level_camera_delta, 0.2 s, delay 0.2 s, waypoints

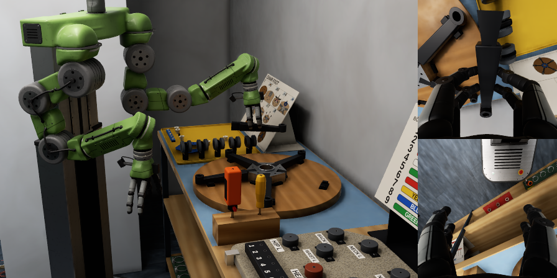R -214 723 1536, 0 100 0, 32 0 95, 126, tips 18 -74 147, 18 74 147, -18 74 147, -18 -74 147. L 186 625 2051, 14 99 -1, 13 -1 99, 26, tips 18 21 145, 18 -21 145, -18 -20 146, -18 19 146. Base. Camera 782, 0 32 95, 100 1 0

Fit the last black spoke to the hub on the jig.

R500500500500500500500 L570510340499516499485t500471485i500541477m500542476r500458475 B500500500
